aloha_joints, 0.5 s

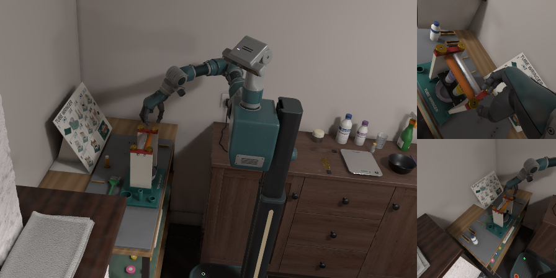R joints 120 83 -115 131 82 -56 22, 434 -219 289, 1 0 -100, 87 49 0, 33, tips 15 23 124, 24 71 125, 6 71 126, -10 40 66, -22 40 59. Torso joints 713. Base. Camera 206 1353 1194, -1 -85 -52, -99 -5 10
[2.090, 1.446, -2.005, 2.288, 1.435, -0.982, 0.378, 0.35, 0.015, 0.023, 0.124, 0.024, 0.071, 0.125, 0.006, 0.071, 0.126, -0.010, 0.040, 0.066, -0.022, 0.040, 0.059, 0.713, 0.000, 0.000, 0.000]

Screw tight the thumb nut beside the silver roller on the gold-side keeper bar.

[2.022, 1.496, -2.031, 2.285, 1.492, -0.897, 0.145, 0.35, 0.015, 0.023, 0.124, 0.024, 0.071, 0.125, 0.006, 0.071, 0.126, -0.010, 0.041, 0.066, -0.021, 0.040, 0.059, 0.713, 0.000, 0.000, 0.000]
